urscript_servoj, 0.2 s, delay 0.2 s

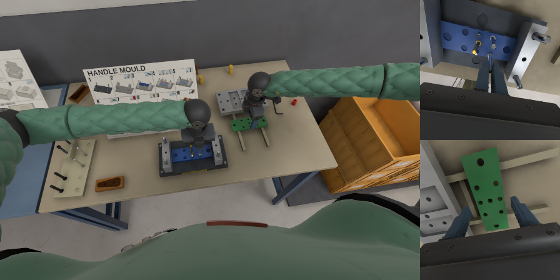R joints 64 55 -97 111 -116 70 -30, 633 -270 909, 1 0 -100, -100 -4 -1, 74. L joints 58 29 -93 121 56 -89 93, 502 -30 958, 0 0 -100, 0 -100 0, 6. Torso joints 913. Base. Head -9 60. Camera 131 -14 1655, 49 -8 -87, -15 -99 0
servoj([1.1153, 0.9558, -1.6900, 1.9448, -2.0296, 1.2177, -0.5206]) # right
rq_move(84) # right
servoj([1.0196, 0.5053, -1.6280, 2.1084, 0.9823, -1.5461, 1.6214]) # left
rq_move(240) # left
set_torso([0.913])
set_base([0.000, 0.000, 0.0000])
set_head([-0.1542, 1.0409])

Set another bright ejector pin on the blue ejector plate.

servoj([1.0144, 0.5076, -1.6309, 2.1031, 0.9759, -1.5402, 1.6164]) # left
rq_move(254) # left
set_base([0.000, 0.000, -0.0001])
set_head([-0.1531, 1.0402])
